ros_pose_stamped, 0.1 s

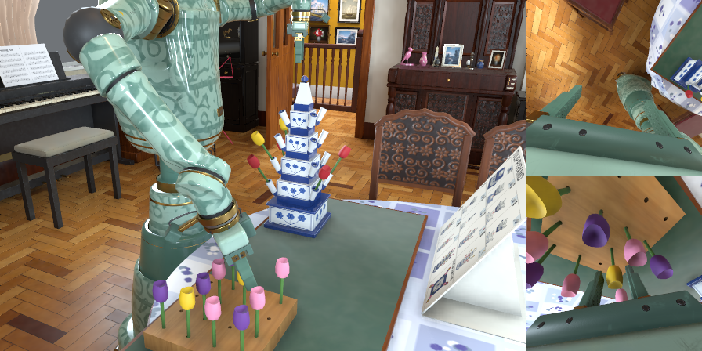R 333 -570 122, 30 16 -94, -48 88 0, 39. L 346 340 422, 0 0 -100, 1 -100 0, 110. Base. Camera 469 -1248 568, -14 93 -34, 99 16 1
right_pose: {position: {x: 0.3334, y: -0.5704, z: 0.1219}, orientation: {x: -0.244, y: 0.954, z: 0.043, w: 0.166}}
right_gripper: {position: 0.0392}
left_pose: {position: {x: 0.3464, y: 0.3398, z: 0.4223}, orientation: {x: 1.000, y: 0.004, z: -0.001, w: 0.000}}
left_gripper: {position: 0.1100}
base: {forward: 0.0000, left: 0.0000, turn_left: 0.000}

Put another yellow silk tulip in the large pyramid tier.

right_pose: {position: {x: 0.3334, y: -0.5700, z: 0.1205}, orientation: {x: -0.244, y: 0.955, z: 0.043, w: 0.166}}
left_pose: {position: {x: 0.3461, y: 0.3402, z: 0.4223}, orientation: {x: 1.000, y: 0.004, z: -0.001, w: 0.000}}
base: {forward: 0.0002, left: -0.0001, turn_left: 0.000}
